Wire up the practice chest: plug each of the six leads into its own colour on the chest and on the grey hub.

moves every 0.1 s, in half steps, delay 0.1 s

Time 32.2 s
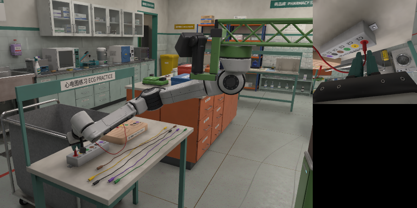C515 R404626528466577554420507440014e497567540

R562422513493474474500e518454590
R577446548489472474500e540472617
R580474572487470475500e557484625
R582494586485468476500e570492624
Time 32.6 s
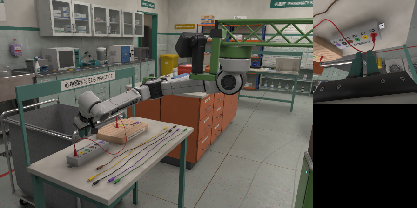C515 R416611530470585544434515426014e500558557

R580502591486466481500e584502620
R580502591488466484503e593502612
R580504591490466487500e598500601
R579504590492466491500e604500591
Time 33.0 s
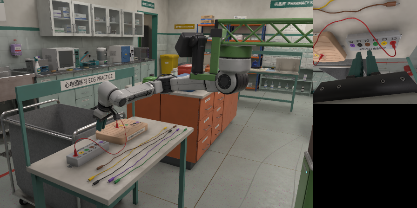C515 R435610550474592528459515410014e522558587

R579502590494466494500e610500582
R579502590500466496500e610496571
R580502591502466496500e611492561
R582502590507468496500e609490550
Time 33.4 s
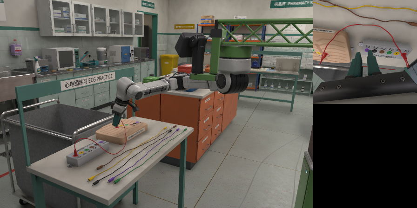C515 R451611569471594518483514402017e546557603

R582502590510470494500e606482542
R580502591514470492503e598474533
R581504593516470488500e589468525
R583504592519470481500e575458519
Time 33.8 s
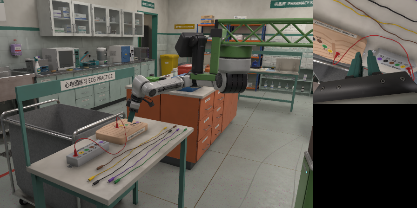C515 R466611586471594519503521402017e562554609

R584504594522472475500e565454514
R585506595523474469500e547454508
R585510595523476462500e531450504
R581514593523478457500e517452504
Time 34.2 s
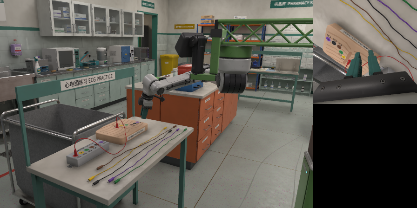C515 R486613608485594529531533411020e578542612

R579516590522480456500e499458498
R577516586521482454500e492464498
R576522585519482451500e487476498
R573522584517482452500e475482497
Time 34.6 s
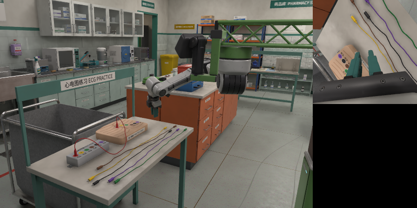C515 R501616625507591541552532421020e578536612

R573528584516484450500
R573534584514484451500
R572546582514482454500
R564560573510480459500e492556503
